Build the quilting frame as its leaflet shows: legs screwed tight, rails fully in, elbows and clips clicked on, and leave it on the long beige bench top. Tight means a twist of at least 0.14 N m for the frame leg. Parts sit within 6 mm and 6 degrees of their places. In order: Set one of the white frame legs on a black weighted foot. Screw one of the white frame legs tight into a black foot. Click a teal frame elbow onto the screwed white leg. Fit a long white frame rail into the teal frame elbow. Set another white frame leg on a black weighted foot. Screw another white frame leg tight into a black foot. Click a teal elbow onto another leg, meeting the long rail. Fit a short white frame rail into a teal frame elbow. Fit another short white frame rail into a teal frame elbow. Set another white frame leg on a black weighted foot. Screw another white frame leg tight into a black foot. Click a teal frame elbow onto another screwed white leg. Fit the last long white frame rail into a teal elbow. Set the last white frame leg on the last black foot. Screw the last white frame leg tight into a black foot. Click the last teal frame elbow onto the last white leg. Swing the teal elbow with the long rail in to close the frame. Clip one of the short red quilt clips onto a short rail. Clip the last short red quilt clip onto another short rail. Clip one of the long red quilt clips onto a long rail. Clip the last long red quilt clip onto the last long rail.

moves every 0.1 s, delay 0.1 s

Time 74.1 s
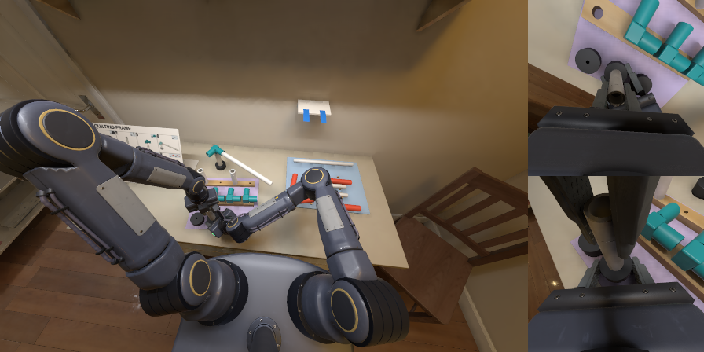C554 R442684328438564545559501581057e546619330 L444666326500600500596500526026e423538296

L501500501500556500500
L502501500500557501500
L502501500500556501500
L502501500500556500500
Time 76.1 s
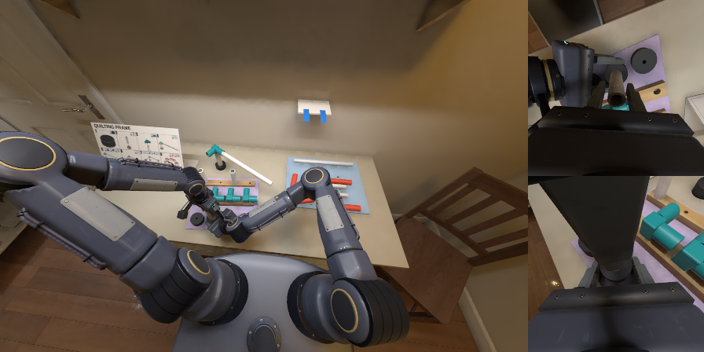C554 R442684327438564545559500581057e546619330 L444667327500600500413500549038e402551293

L501499499500458500500
L501499500500448500500
L501499499500446500500
L500499499501448500500e506495501
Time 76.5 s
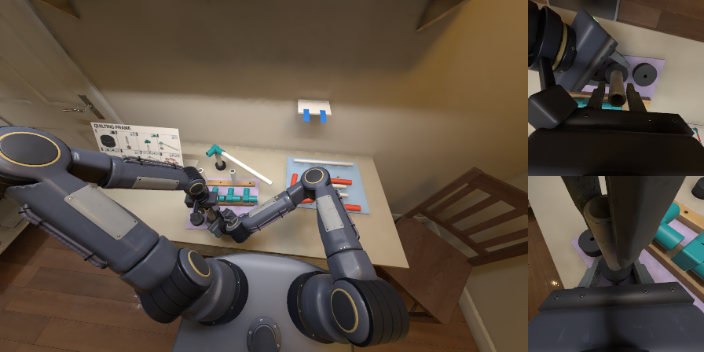C554 R442684327438564545559500581057e546619330 L444667327500600500400500491038e405549294

L500499499501447500500
L501499499500447500500
L501499499500447500500
L501499499500447500500
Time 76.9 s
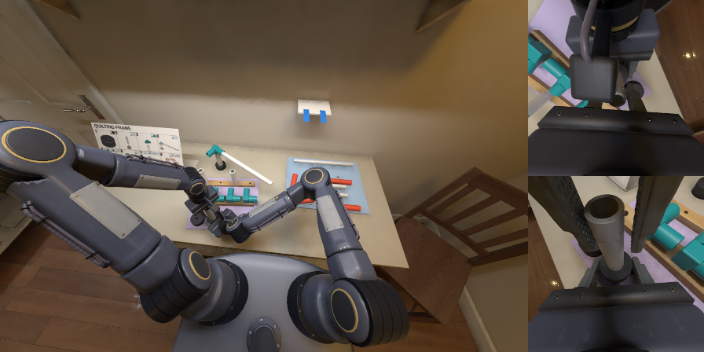C554 R442684328438564545559500581057e546619330 L444667327500600500436500423038e409546294

L501500499500446500500
L501500499500447500500
L501499499501447500500
L501499498501447500500
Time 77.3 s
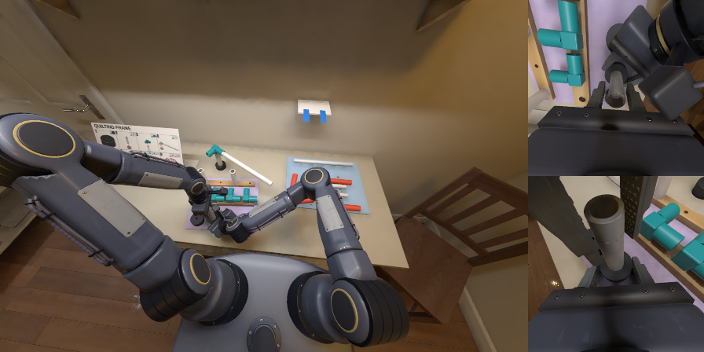C554 R442684327438564545559500581057e546619330 L444667327500600500509500400038e413544295

L500499498500447499500e507497500
L500499499500447499500
L501499500500448500500
L502499499500447500500
